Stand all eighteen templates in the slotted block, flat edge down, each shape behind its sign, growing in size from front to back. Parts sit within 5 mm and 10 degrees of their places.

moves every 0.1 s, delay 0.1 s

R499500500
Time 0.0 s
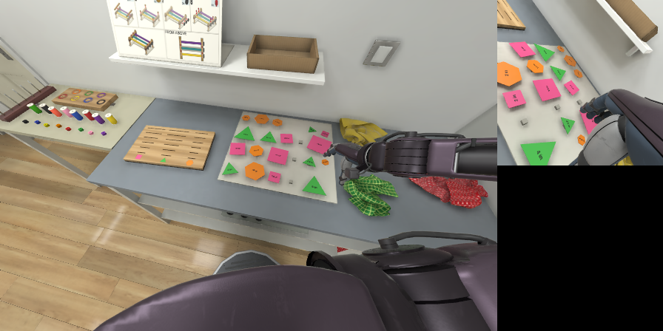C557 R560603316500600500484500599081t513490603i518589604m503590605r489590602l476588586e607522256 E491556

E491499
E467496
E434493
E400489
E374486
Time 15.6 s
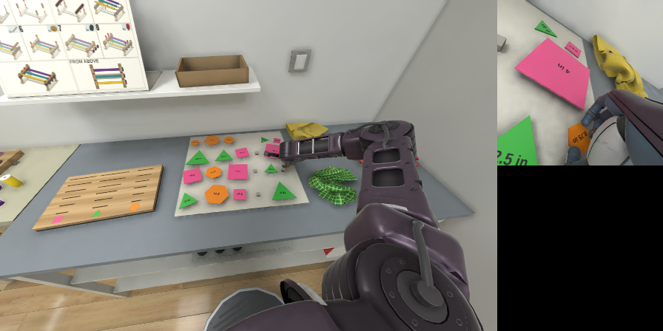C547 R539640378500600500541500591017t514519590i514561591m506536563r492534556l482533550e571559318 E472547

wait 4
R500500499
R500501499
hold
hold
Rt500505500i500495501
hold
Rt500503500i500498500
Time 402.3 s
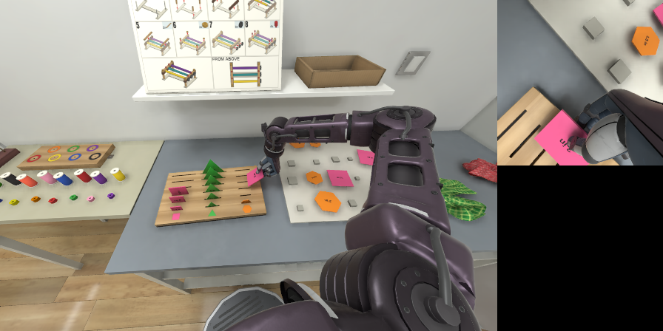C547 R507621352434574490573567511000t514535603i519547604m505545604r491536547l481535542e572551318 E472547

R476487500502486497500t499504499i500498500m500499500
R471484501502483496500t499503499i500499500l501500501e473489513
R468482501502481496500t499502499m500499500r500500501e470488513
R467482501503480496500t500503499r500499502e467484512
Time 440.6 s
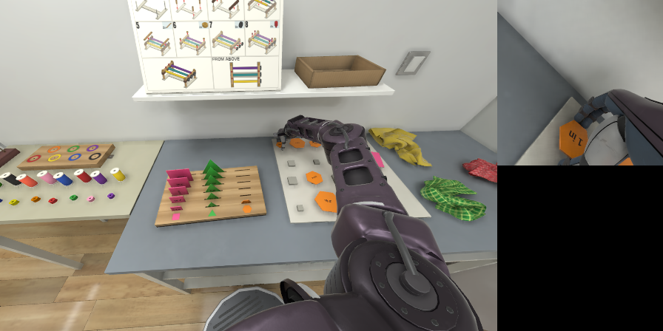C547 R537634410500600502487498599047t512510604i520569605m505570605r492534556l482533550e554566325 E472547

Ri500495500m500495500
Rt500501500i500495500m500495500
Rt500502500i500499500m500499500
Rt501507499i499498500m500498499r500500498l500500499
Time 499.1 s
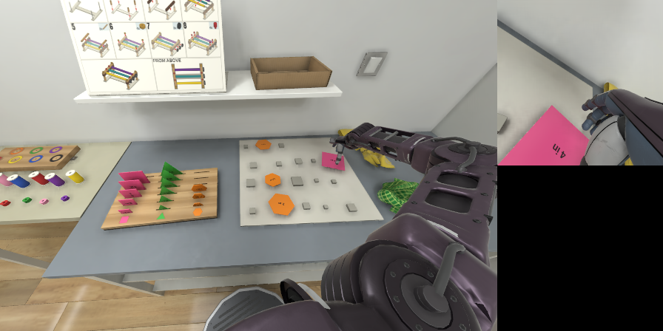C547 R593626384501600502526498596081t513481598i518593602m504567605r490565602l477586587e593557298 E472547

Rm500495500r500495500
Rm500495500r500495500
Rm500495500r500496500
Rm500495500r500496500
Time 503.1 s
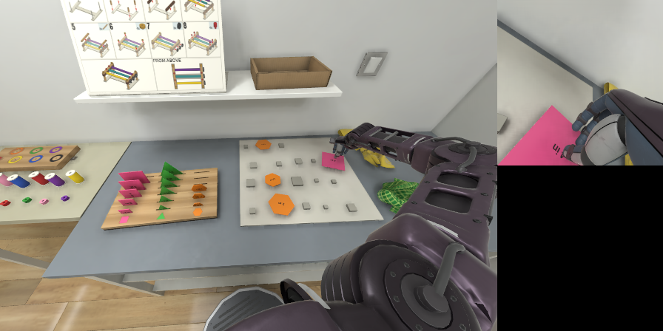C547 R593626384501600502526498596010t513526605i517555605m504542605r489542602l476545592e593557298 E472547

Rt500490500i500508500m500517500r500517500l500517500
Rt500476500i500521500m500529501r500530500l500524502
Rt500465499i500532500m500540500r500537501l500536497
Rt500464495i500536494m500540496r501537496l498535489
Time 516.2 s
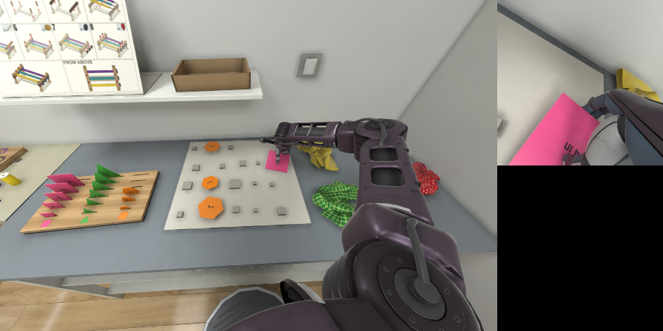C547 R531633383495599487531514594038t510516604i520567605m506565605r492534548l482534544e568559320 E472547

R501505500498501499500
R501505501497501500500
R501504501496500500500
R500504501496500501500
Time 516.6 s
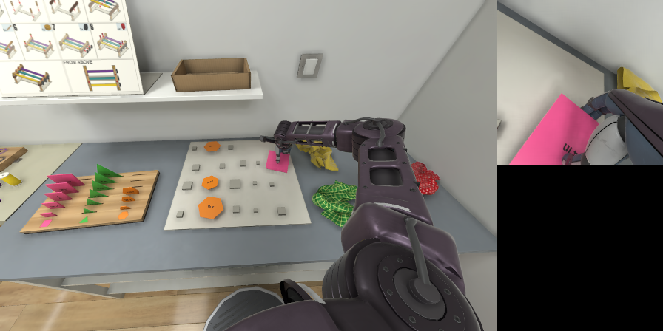C547 R531633384495599484532517593036t510516604i520566605m506563605r492535547l482535543e567559321 E472547

R501503501496500501500
R501503501495501501500
R501503501494501501500t503512498i499495500m499493499r499501499
R501502500494500502500
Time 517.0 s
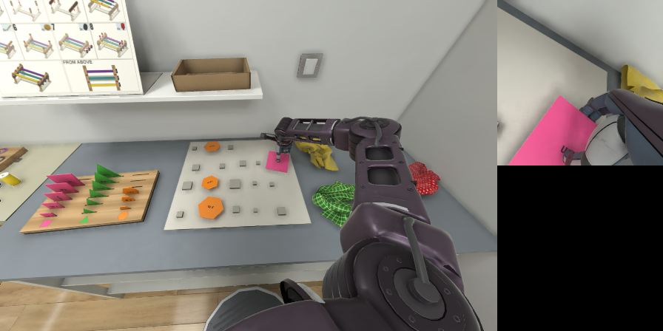C547 R531633384493597478531523592030t511520604i520565605m506561604r492535547l482535543e565559322 E472547

R501502500494500502500
R501502500493500502500
R501501501492501502500t501509498i500495499m500494499
R500500501491500503500
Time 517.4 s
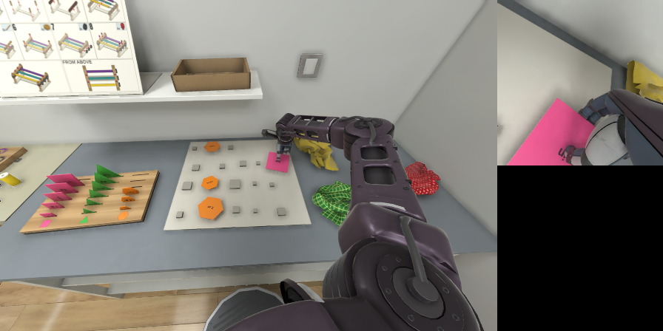C547 R531633385490595469530533590023t512525603i519562605m505559604r491536547l482535543e563560323 E472547

R500499501492500503500t501508498i500495499m500494499
R499498500494500502500m499494499
R500497499496500501500t500499501i500500501m499498500r500500501
Rl500500501
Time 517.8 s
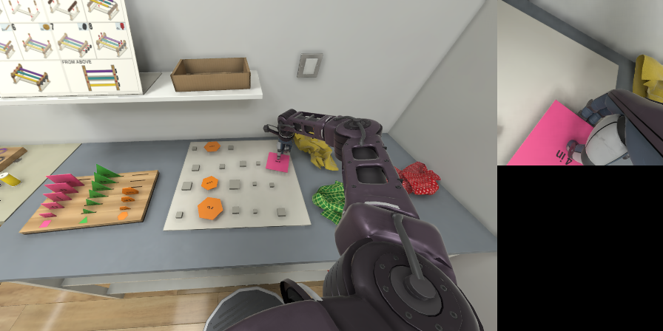C547 R532633385487590459529543585013t513531602i519558604m506556604r491536547l482535543e558562324 E472547

Rm500499500r500499502
Rt500498501i500501500
Rt501500500i500500499
R499499499t500501499m500498499r500501499
Rt500502499i500499500l501500499
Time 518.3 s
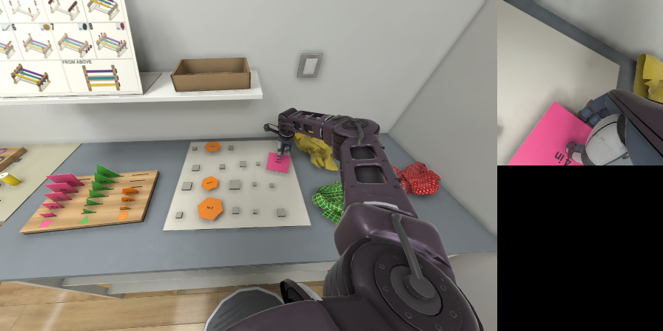C547 R532632385486589457529545585016t513528603i519559605m505555605r491535549l481535544e558562324 E472547

Rt500502499i500499500m500498499
Rt500501500m500499500
Ri500499500m500498500
hold
Ri500499500l500500501
hold
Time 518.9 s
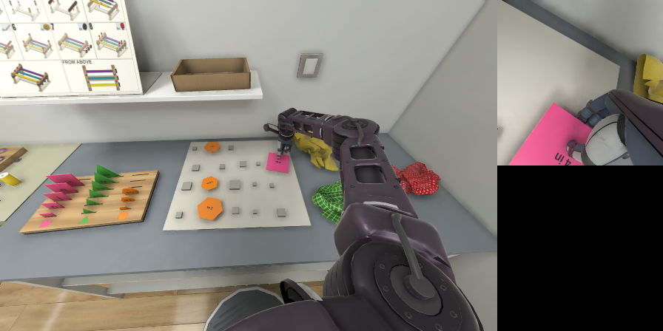C547 R532632385486589457529545585013t513530603i519558605m505554604r491536548l482535543e558562324 E472547

Rt500501500i500499500m500498500
hold
Ri500499500
Rt500501500i500499500m500497499
R499498498t500502500
R499497498i500499500
R500496498
R500496498i500499500m500497499
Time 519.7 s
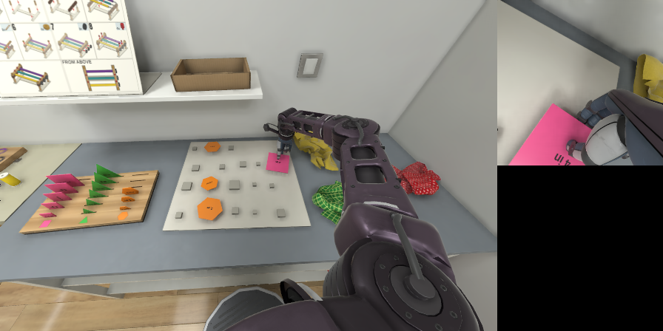C547 R531632385486589457529545585011t513531603i519556605m505553605r491536548l482535544e558561324 E472547

R499496498t500502500i500499500
R499496498t500503499i500498500
R500496497m500497500
R500496497t500504499i500498500
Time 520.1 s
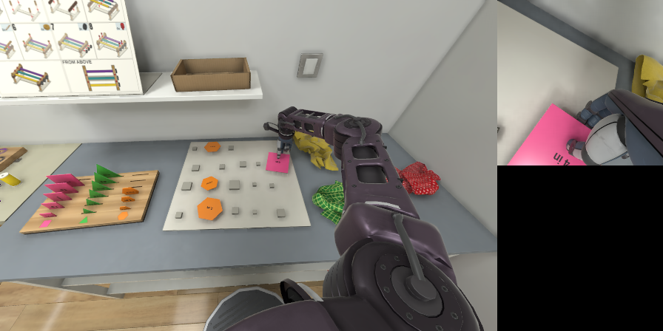C547 R531631385486589457529545585008t513532603i519555605m505551604r491536548l482535544e559561324 E472547

R499496497m500497499l500500499
R499495497t500503499i500498500m500497499
R499494497t500504499m500496499r500500499
R499494496i500498499
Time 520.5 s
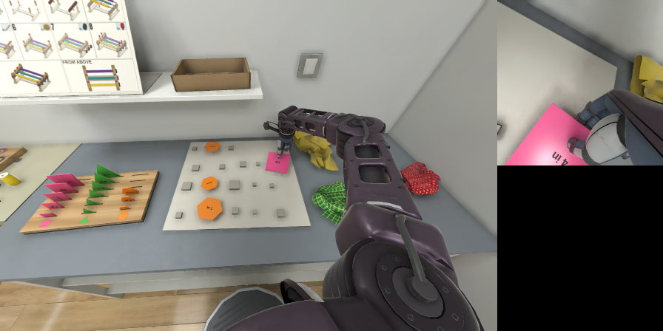C547 R531629384486589457529545585005t513534603i519553605m506550604r491536548l481535543e560560324 E472547

R499494496t500504499
R499494496t500504499i500498499m499496498
hold
Rt500504499m499495498
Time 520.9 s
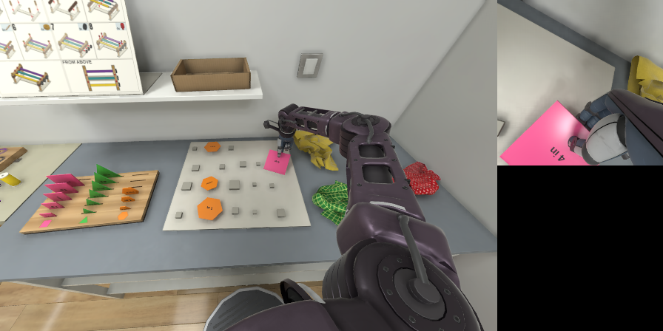C547 R531627383486589457529545585002t513536602i519551604m506549605r491536547l481535543e561559323 E472547

hold
Rt501505498i500498500
Rm500495498
R499498498t501506498
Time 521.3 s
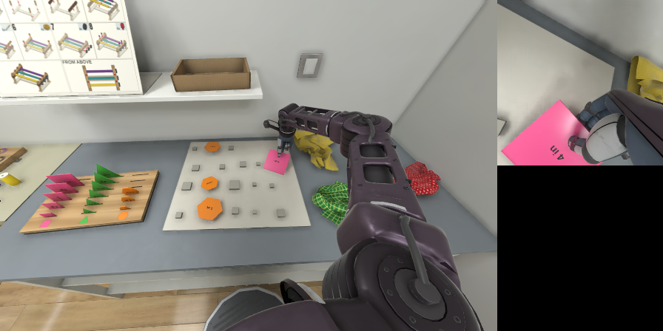C547 R531627383486589457529545585001t513536602i519551604m505548605r491536547l481535543e561559323 E472547

R499496497t500506498i500497500m500494498
R499494496
R498493495t500507497i499497499m500494497
R497492494t500508497i499497499m500493497
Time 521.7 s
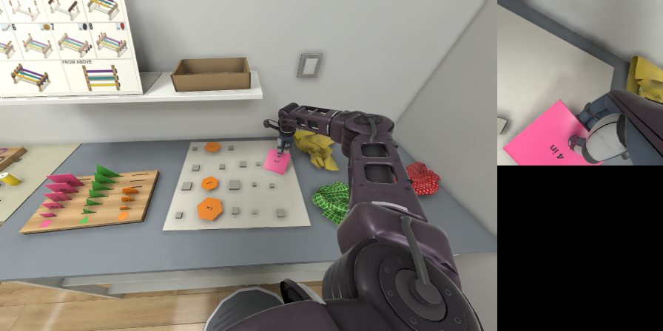C547 R531626382486589457529545585000t514536603i520550605m505548605r491536547l481535543e562558323 E472547

R497492493t500509497i499497499
R497491493
R497492492
R496490490t500510496i500495498
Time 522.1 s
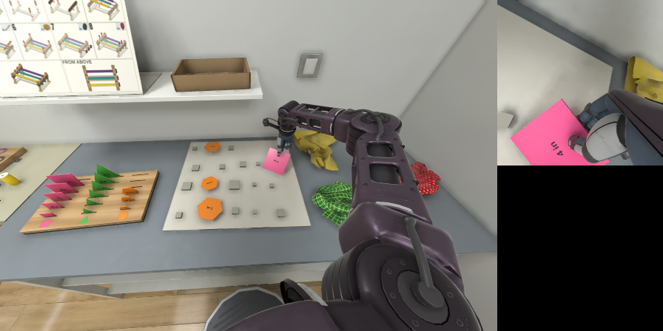C547 R530623380486589457529545585000t514537603i519549604m506547605r491536547l481535543e564557322 E472547

R496485488
R496479485m499493497
R498477482t500511495
R499476479e515482490
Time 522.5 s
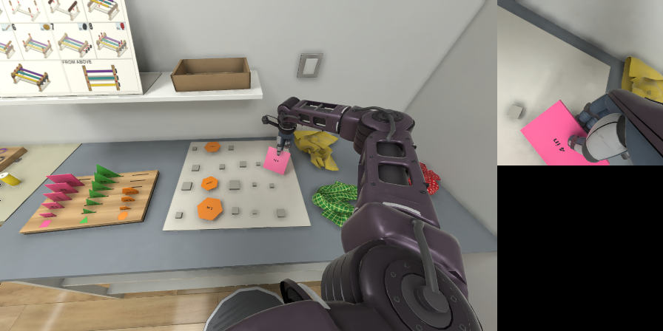C547 R529618376486589458529545585000t514536603i520549604m505546605r491536547l481535543e568554320 E472547

R500477476e515478489
R501477473e517480487
R501478471e518489486
R501480475e516491487
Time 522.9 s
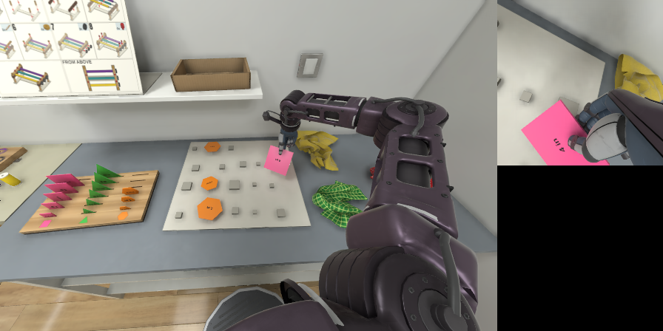C547 R529609367486590458529544585000t514537603i520549604m505546605r491536547l481535543e574547316 E472547

R500488484
hold
hold
hold
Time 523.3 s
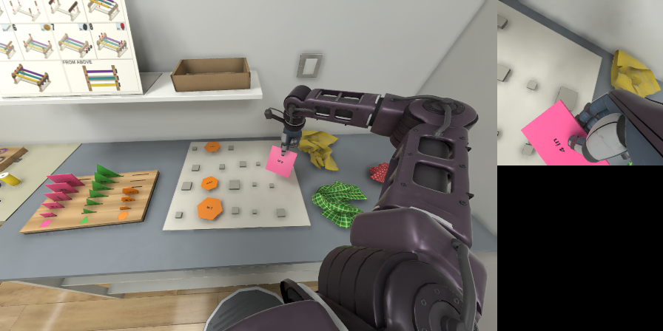C547 R529604360486590458529545585000t514537603i520549604m505546605r491536547l481535543e578545313 E472547

R499496499
R499493499t499509497i499496499m500495498
Rt499507497i499497499m500496498
Rt499506498i499498500m500497499
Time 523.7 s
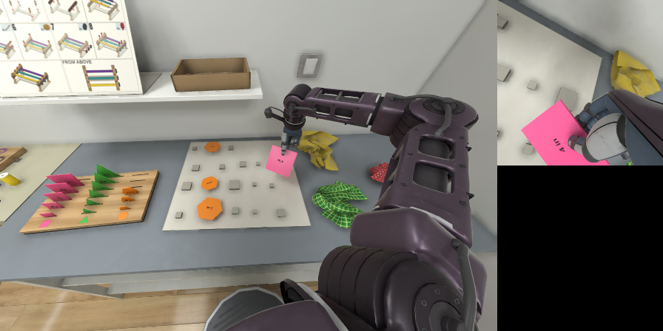C547 R529603360486589457529545585000t514536603i520549604m505546605r491536547l481535543e578544313 E472547

Rt499505498
Rm500498499
Ri500498499
B500502500
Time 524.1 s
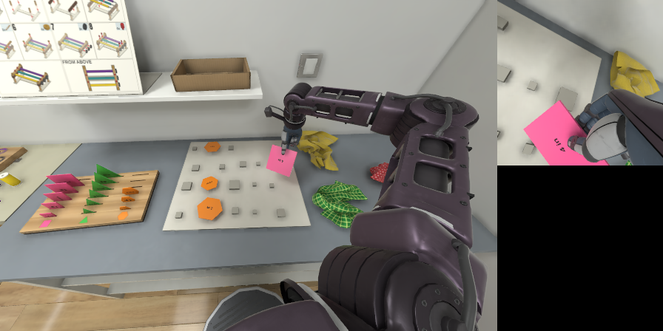C547 R529602360486589457529545585000t513536603i519549605m505546605r491536547l481535543e578544313 E472547

B502506500
R499499499t498505498 B505513500
Rr500500501 B507521500
B509528500
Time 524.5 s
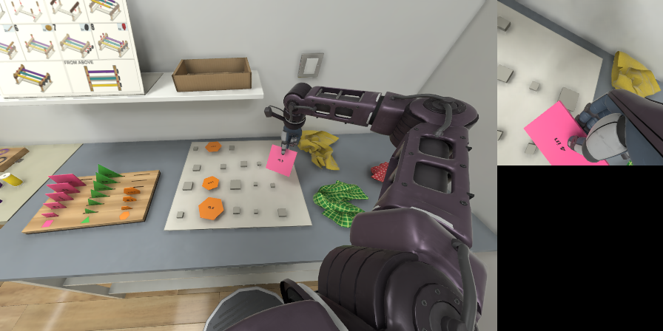C547 R528602360486589457529545585000t513536603i519549604m505546605r491536547l481535543e577544313 E472547

Rl501500501 B511535500
Rt499504499 B514541499
B516546499
B517551500
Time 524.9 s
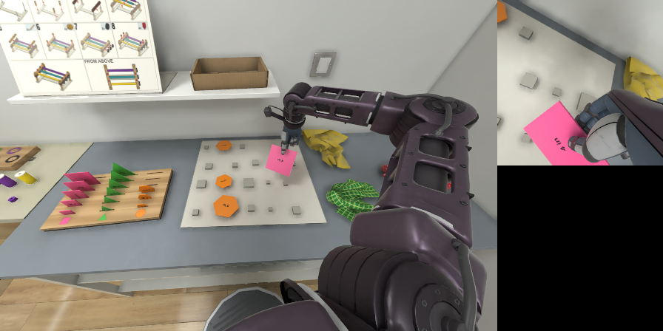C547 R528602360486589457529545585000t513536603i519549604m505547605r491536548l482535543e577544313 E472547

B518556500
B520561500
B522565499
B522567500
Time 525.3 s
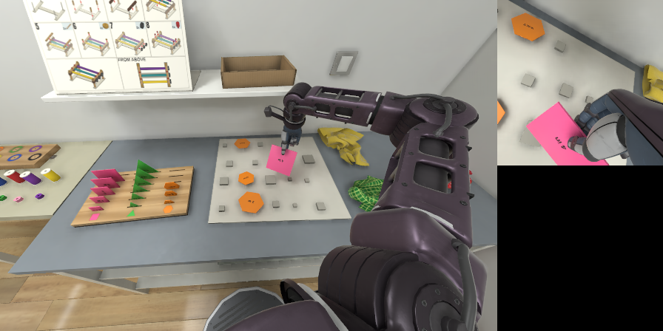C547 R528602360486589457529545585000t513535604i519549604m505546605r491536548l482535544e577544313 E472547

B523569499
B523571499
B524571499
B524571500
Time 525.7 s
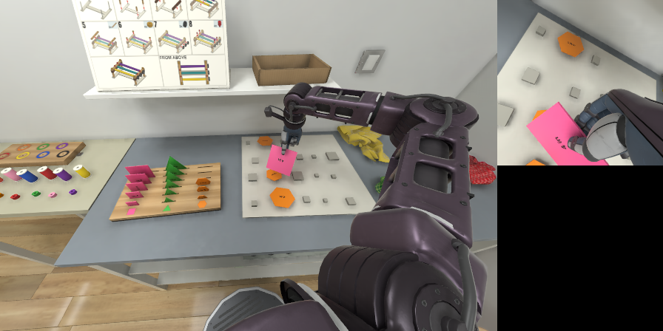C547 R529602361486589457529545585000t513535604i519549604m505546605r491536548l482535544e578544313 E472547

B524570500
Rt500505498i500499500m500498500 B523569500
B521566500
B520563499
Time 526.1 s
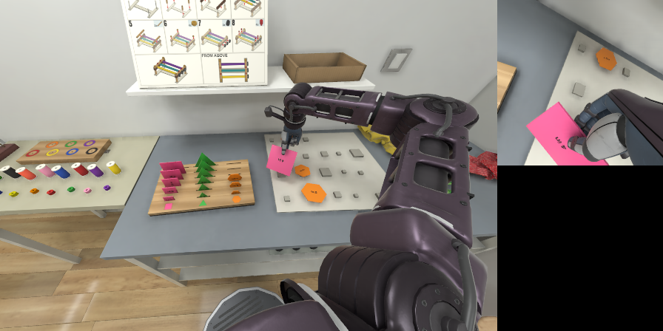C547 R529602361486589457529545585000t513535604i519549604m505547605r491536548l482535544e578544313 E472547

B520559499
B518554500
B516550500
B514544500
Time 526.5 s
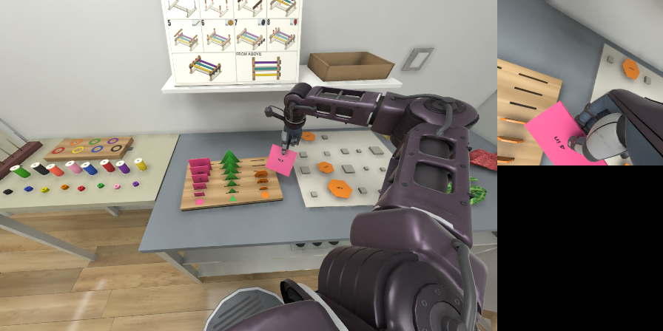C547 R529602361486589457529545585000t513536603i519550605m506547606r491536548l482535544e579544313 E472547

B513538499
B511531500
B508524500
B506518500
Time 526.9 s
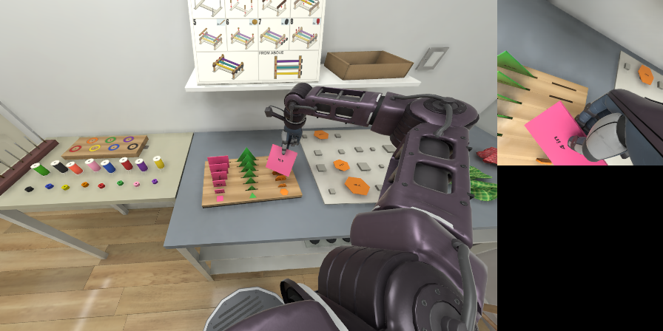C547 R529602361486589457529545585000t513536603i519550605m506547606r491536548l482535544e579544313 E472547

Ri500498499m500496498 B504511500
hold
R500499499
hold
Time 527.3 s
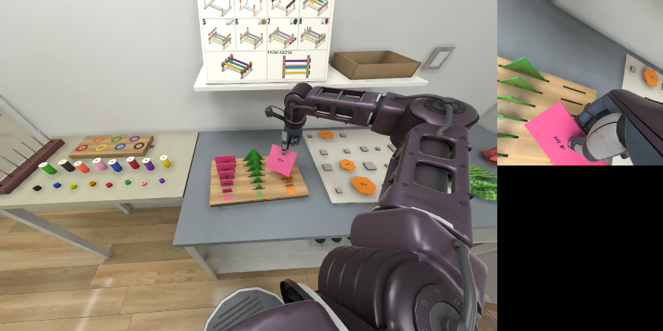C547 R530602361486589457529545585000t513536604i520549604m506547605r491536548l482535544e579544313 E472547

hold
hold
hold
hold
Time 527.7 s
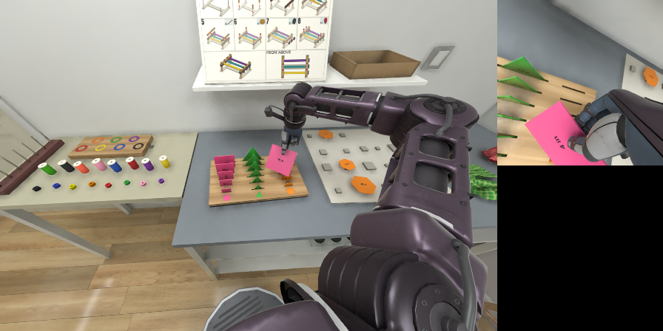C547 R529602361486589457529545585000t513536604i520549604m506546605r491536548l482535544e578544313 E472547

hold
R493497502501498500500
R485494505502495499500e488489507
R474491510503492498500
R465489514504489498500
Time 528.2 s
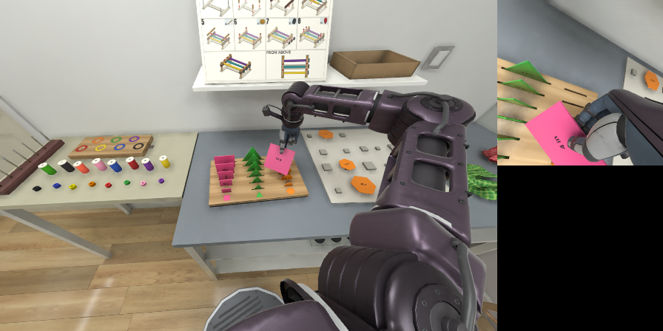C547 R526601362488590458526544586000t513536604i520549604m506546605r491536548l482535544e576543314 E472547

R457488517504486498500
R453488519505485498500
R450489520506484498500
R450490520506484498500
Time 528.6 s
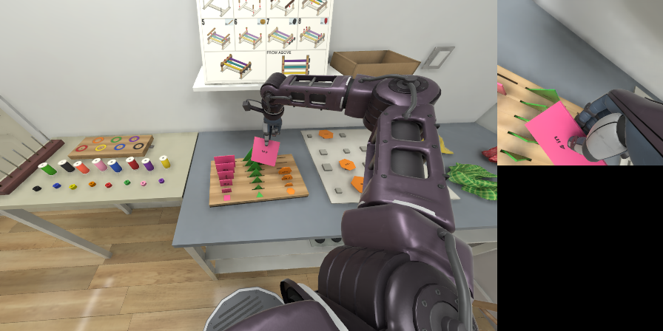C547 R511597368498592462512538592000t513536604i520549604m506546605r491536548l482535544e562538321 E472547

R450491520506483499500
R450493520507484499500
R452499519507484500500e456502508
R454506518507485500500e456507507
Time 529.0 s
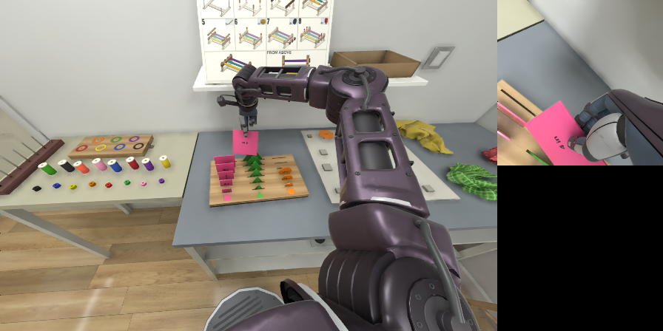C547 R492594377508595470492531595000t513536604i520549604m506546605r491536548l482535544e544537326 E472547

R459517516506486500500t500506498i500499500m499497499
R465527514505488500500
R475535510504491501500
R484536507503494501500
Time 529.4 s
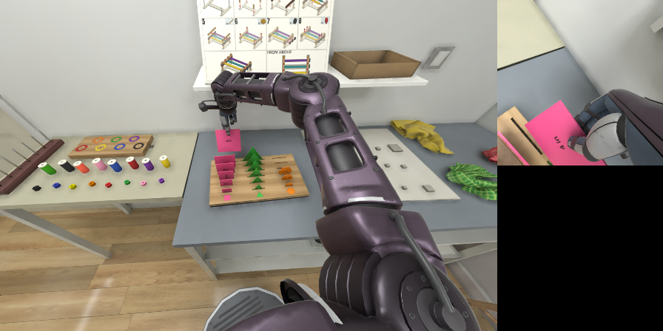C547 R476600384513597479473524593000t513536603i520550605m505547606r491536548l482535544e528542329 E472547

R491530503
R495522501501499500500
R498511500
R499504499
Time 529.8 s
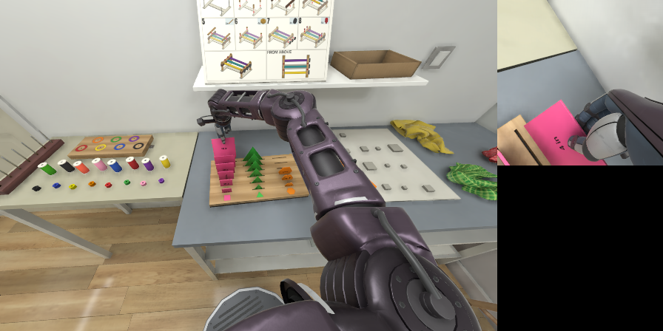C547 R471612386514597481468522592000t513536603i520550605m505547606r491536548l482535544e522550329 E472547

hold
hold
hold
R500500497497498498500
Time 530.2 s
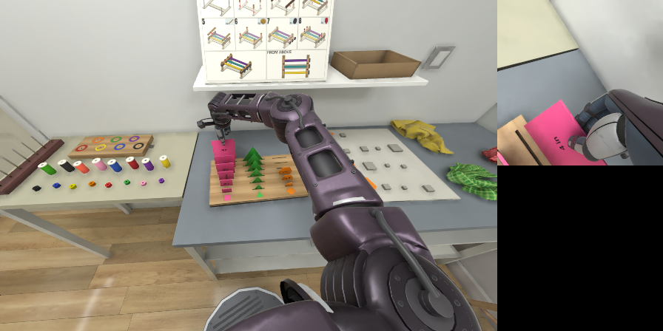C547 R470613387514597482468522592000t513536603i520550605m505547606r491536548l482535544e522550329 E472547

R500501495494497497500
R500502495495498497500
R500502498
R500502500
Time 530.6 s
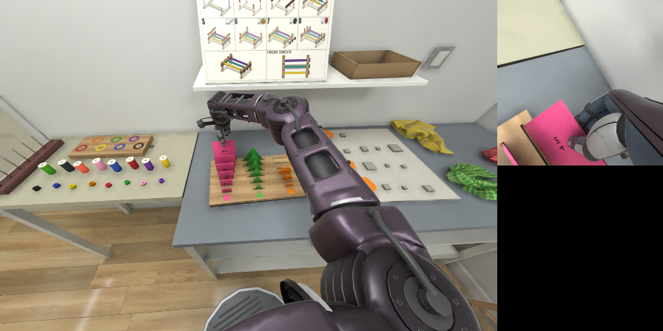C547 R471614385517596477466528590000t513536603i520550605m505547606r491536548l482535544e519552329 E472547

R500502499501500500500
R499501494506500501500
R498499488512500501500
R499498484516500502500
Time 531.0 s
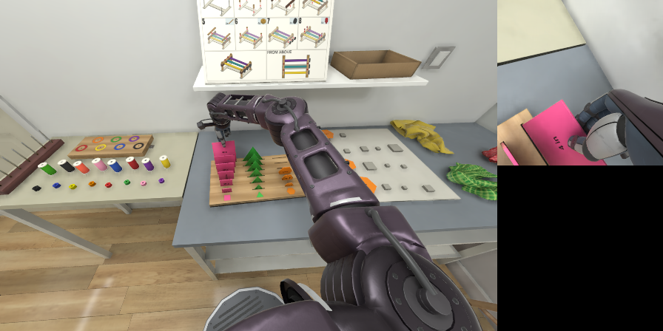C547 R471615385517596479466526591000t513536603i520550605m505547606r491536548l482535544e520551329 E472547

R501500483517500503500
R504504483516500505500
R505506485515500506500
R504505490510500505500t501505498i499497499
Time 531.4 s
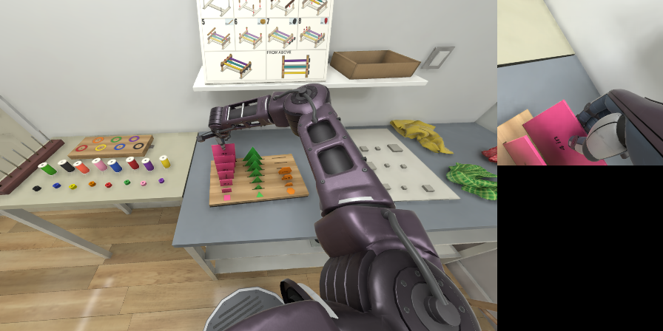C547 R471615380513599501466503594000t513536603i520550605m505547606r491536548l482535544e530546329 E472547

R502504495504500503500
hold
hold
R500499499
